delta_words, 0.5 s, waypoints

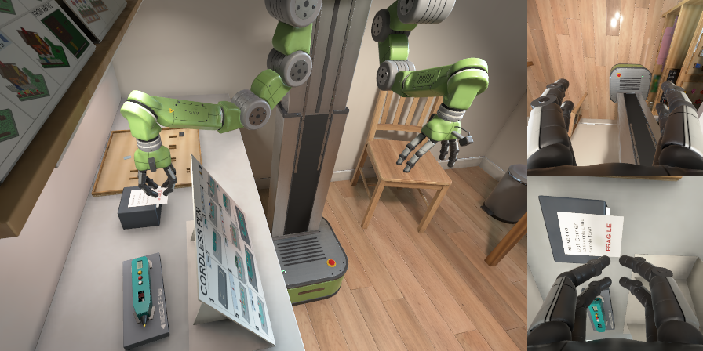R -274 594 651, 1 100 0, 96 0 28, 12, tips 19 -14 147, 18 14 147, -18 14 147, -18 -13 147. L 504 495 701, 0 100 0, -97 0 -23, 126, tips 18 74 147, 18 -74 147, -18 -74 147, -18 74 147. Base. Camera 734, 3 63 78, 100 -5 0

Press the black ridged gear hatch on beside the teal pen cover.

R right 1 tipaway 0 close 1t500500500i500500500m500500500r500500500 L right 1 tipaway 0 B369501497
